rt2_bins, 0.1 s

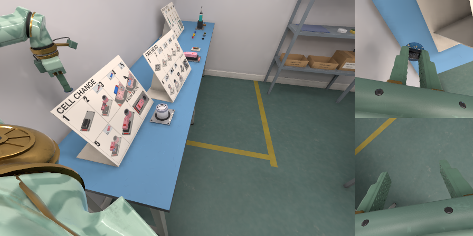R 634 -193 341, 46 1 -89, 1 -100 0, 74. L 264 710 246, 2 0 -100, -22 -97 0, 17. Base. Head 40 44. Camera 134 53 585, 55 46 -69, 64 -77 0

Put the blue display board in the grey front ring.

0 128 128 128 128 128 128 83 136 122 142 128 127 124 255 128 128 128 128 128
